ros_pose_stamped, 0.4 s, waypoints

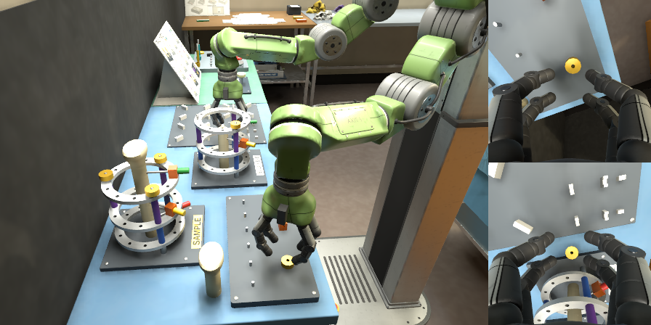R 498 -156 65, 0 1 -100, -98 18 0, 37, tips 18 -27 147, 18 27 147, -18 27 146, -18 -27 146. L 410 399 66, 0 -1 -100, -89 45 0, 38, tips 19 27 147, 18 -27 146, -18 -27 147, -18 27 146. Base. Camera 524 857 564, -6 -84 -54, -100 8 0
right_pose: {position: {x: 0.4977, y: -0.1561, z: 0.0655}, orientation: {x: -0.640, y: 0.768, z: 0.005, w: 0.004}}
right_gripper: {position: 0.0374}
right_thumb: {thumb_x: 0.0183, thumb_y: -0.0266, thumb_z: 0.1466}
right_index: {index_x: 0.0184, index_y: 0.0267, index_z: 0.1468}
right_middle: {middle_x: -0.0184, middle_y: 0.0269, middle_z: 0.1462}
right_ring: {ring_x: -0.0184, ring_y: -0.0267, ring_z: 0.1464}
left_pose: {position: {x: 0.4105, y: 0.3994, z: 0.0659}, orientation: {x: 0.524, y: -0.851, z: 0.003, w: 0.002}}
left_gripper: {position: 0.0382}
left_thumb: {thumb_x: 0.0185, thumb_y: 0.0273, thumb_z: 0.1468}
left_index: {index_x: 0.0184, index_y: -0.0268, index_z: 0.1462}
left_middle: {middle_x: -0.0184, middle_y: -0.0270, middle_z: 0.1466}
left_ring: {ring_x: -0.0184, ring_y: 0.0271, ring_z: 0.1463}
base: {forward: 0.0000, left: 0.0000, turn_left: 0.000}

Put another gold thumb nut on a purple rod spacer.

right_pose: {position: {x: 0.5027, y: -0.1285, z: 0.0444}, orientation: {x: -0.741, y: 0.672, z: 0.010, w: 0.007}}
right_gripper: {position: 0.0376}
right_thumb: {thumb_x: 0.0183, thumb_y: -0.0275, thumb_z: 0.1466}
right_index: {index_x: 0.0184, index_y: 0.0269, index_z: 0.1467}
right_middle: {middle_x: -0.0184, middle_y: 0.0270, middle_z: 0.1462}
right_ring: {ring_x: -0.0184, ring_y: -0.0265, ring_z: 0.1463}
left_pose: {position: {x: 0.4098, y: 0.4062, z: 0.0436}, orientation: {x: 0.498, y: -0.867, z: 0.001, w: -0.003}}
left_thumb: {thumb_x: 0.0185, thumb_y: 0.0274, thumb_z: 0.1468}
left_index: {index_x: 0.0184, index_y: -0.0269, index_z: 0.1462}
left_middle: {middle_x: -0.0184, middle_y: -0.0271, middle_z: 0.1465}
left_ring: {ring_x: -0.0184, ring_y: 0.0272, ring_z: 0.1463}
base: {forward: 0.0001, left: 0.0000, turn_left: 0.000}
